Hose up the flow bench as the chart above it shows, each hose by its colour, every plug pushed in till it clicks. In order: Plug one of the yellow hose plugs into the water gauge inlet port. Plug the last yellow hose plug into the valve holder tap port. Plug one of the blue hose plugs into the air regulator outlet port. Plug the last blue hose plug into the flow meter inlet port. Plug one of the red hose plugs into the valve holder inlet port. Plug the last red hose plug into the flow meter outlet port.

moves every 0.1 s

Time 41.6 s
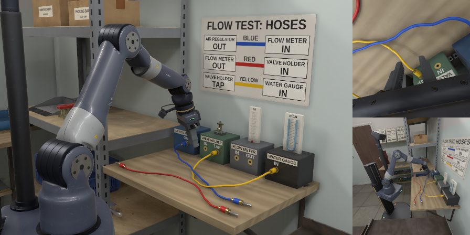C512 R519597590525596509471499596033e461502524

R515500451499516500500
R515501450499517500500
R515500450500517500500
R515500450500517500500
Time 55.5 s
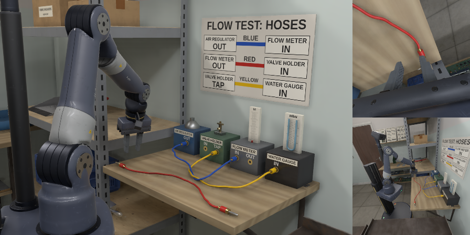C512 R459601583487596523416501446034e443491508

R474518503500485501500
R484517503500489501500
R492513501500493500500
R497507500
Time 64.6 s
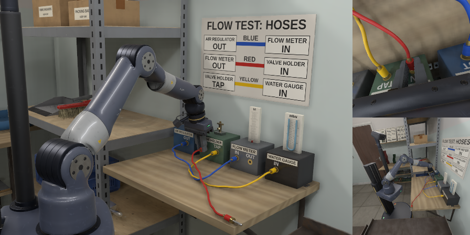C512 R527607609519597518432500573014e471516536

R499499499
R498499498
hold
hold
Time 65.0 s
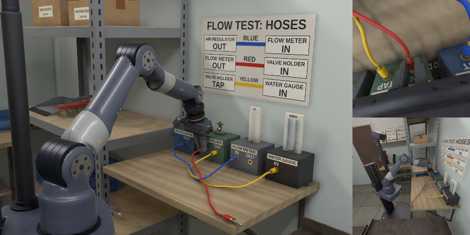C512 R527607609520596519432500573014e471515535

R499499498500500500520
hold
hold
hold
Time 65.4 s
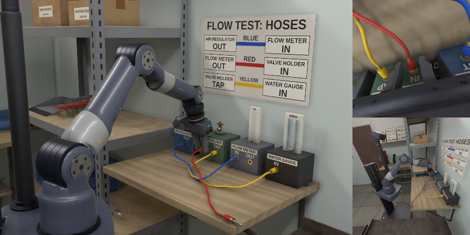C512 R527607609520596519432500573034e471515535

hold
hold
R497489495
R496479489500501500500
R496474477500508500500
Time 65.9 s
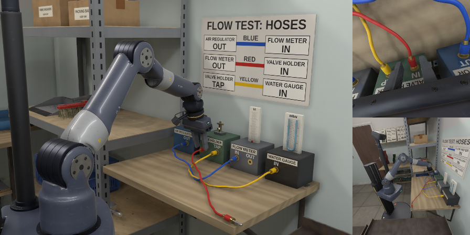C512 R526603607520596519432500574034e469512533

R497476465500515500500
R500484457500517500500
R502493453500518500500
R503498452499518500500
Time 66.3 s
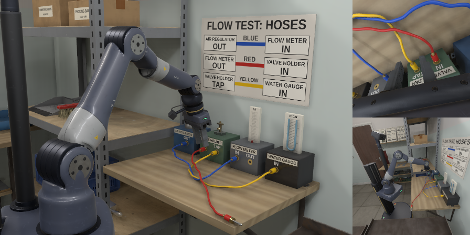C512 R526596590524596514453499588034e465503522

R503499452499518500500
R503500452500517500500
R503500452500517500500
R503500452500518500500
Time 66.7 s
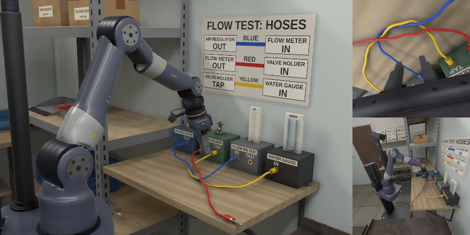C512 R528596569527596507478499597034e462497512

R503501451500518501500
R503501451499518501500
R503500452499518500500
R503500452500518500500
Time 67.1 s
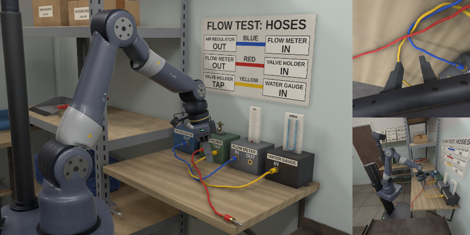C512 R530597548527596499505499600034e460493504

R503500451500518500500
R503501452499517500500
R502501452499517500500
R502501452500518500500
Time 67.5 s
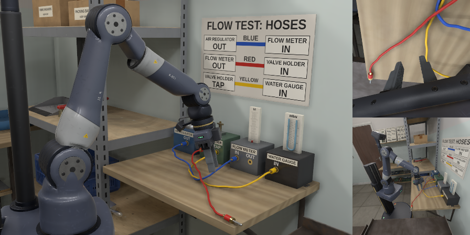C512 R531598527525596493531499595034e458491496

R503500452500518500500
R503500452500518500500
R502501453499518500500
R503503453499518500500
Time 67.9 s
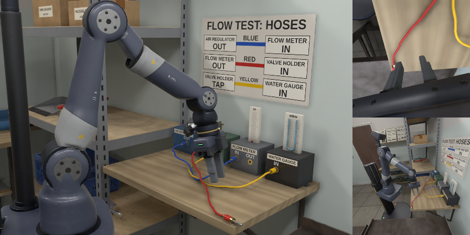C512 R533598506522597486556499583034e457490490

R503506454500518500500
R503513460500516500500
R504518468500514500500
R504518481499511500500
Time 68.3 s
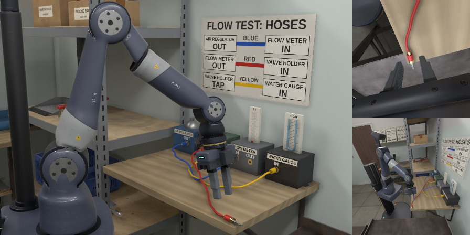C512 R534603488518597482575499566034e462491486

R502514491499507500500
R501508496
R500503498500501500500
hold
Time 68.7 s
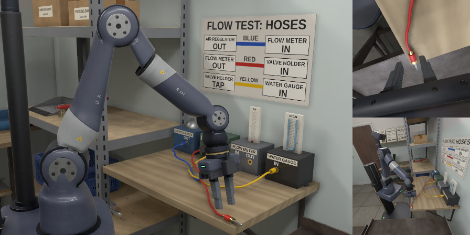C512 R535608486516597480579499561034e466493486

hold
hold
hold
R500499501
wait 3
R501505498
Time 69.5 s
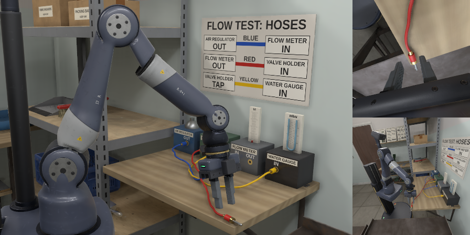C512 R535608486516597480579499561034e466493487

R503511496
R504516495
R504517496
R502515496
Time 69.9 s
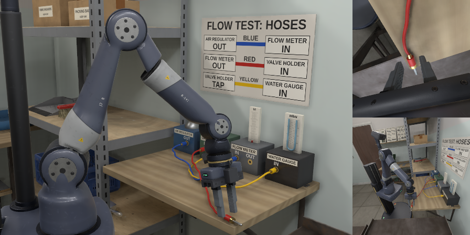C512 R537614485516597480579499561034e471495487

R501510497500500499500
hold
hold
hold
R500500499500500500466
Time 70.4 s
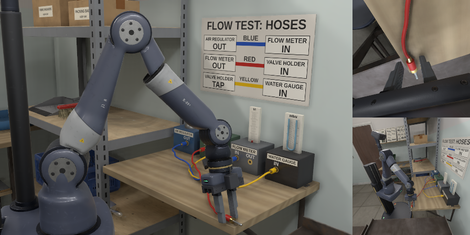C512 R537617484517597480579499561034e473496487

hold
hold
hold
hold
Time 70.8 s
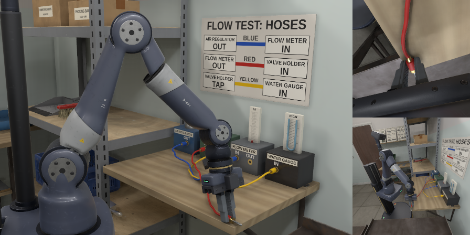C512 R538617484517597480579499561014e473496487

hold
R499498500
R499489500500498500500
R500479500500496500500
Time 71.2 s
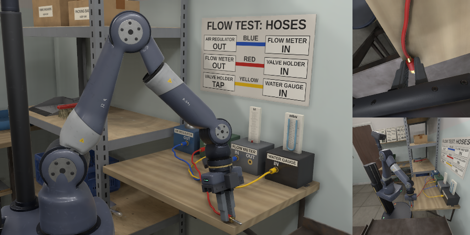C512 R537615484517597480578499562014e472495487

R500468500500491500500
R501460501500486500500
R501458504500483500500
R502460509500482501500
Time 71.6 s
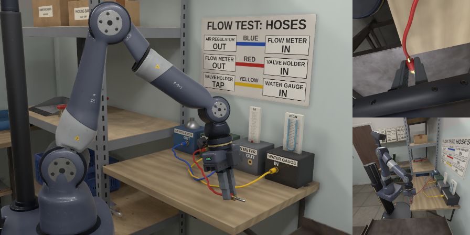C512 R538599485521596484565499576014e460490485

R505465519500482501500
R507472528500483500500
R509482535500483500500
R510491540500483500500
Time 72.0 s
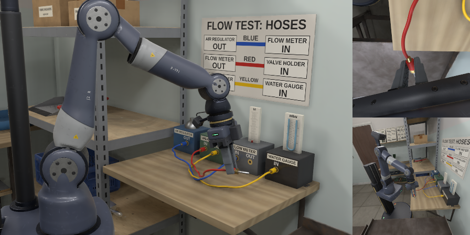C512 R540586497524596489543500591014e455489486

R510496542500482500500
R510497542501482500500
R510497542501483500500
R510498542501483500500
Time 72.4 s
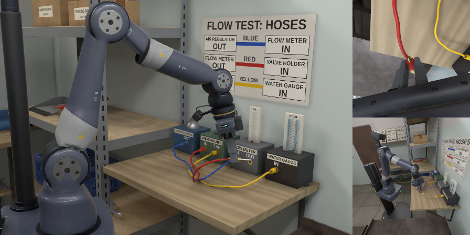C512 R545585516526597496517500599014e459491491

R509498542501482500500
R509497542500482500500
R509497541500483500500
R509498541501483500500
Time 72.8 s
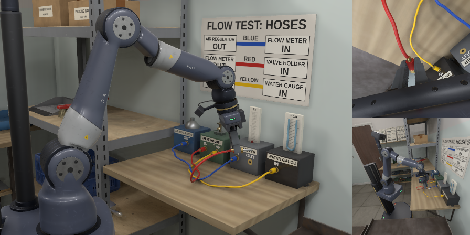C512 R549584534526597502490501599014e465494498

R510498542501483500500
R509500541500483500500
R509509538500483500500
R509518535501482500500
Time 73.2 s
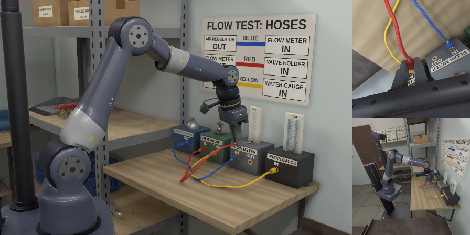C512 R553585553524597508464501593014e472499506

R508527526501482500500
R506534517501483499500
R504536509501484500500
R503533504500486500500
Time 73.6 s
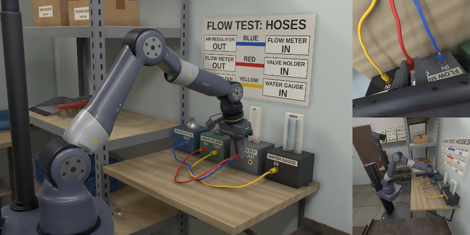C512 R556599562521597515441500580014e480506512

R502524502500490500500
R500516501501493500500
R500507499
hold
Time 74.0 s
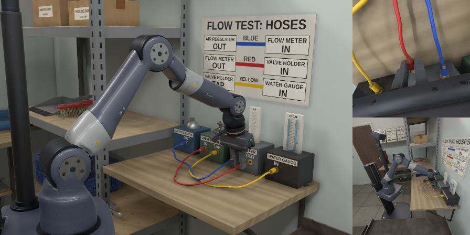C512 R557608563519597518432500573014e484509513

hold
hold
R499499500
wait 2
R498498499
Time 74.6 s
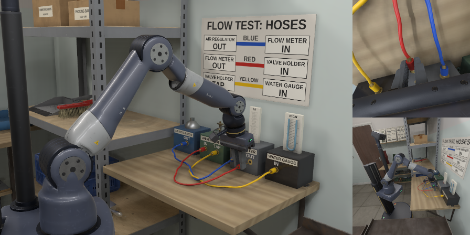C512 R557608563519597518432500573014e484509513

hold
R499499499
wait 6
R500498501500499500500
R502497503
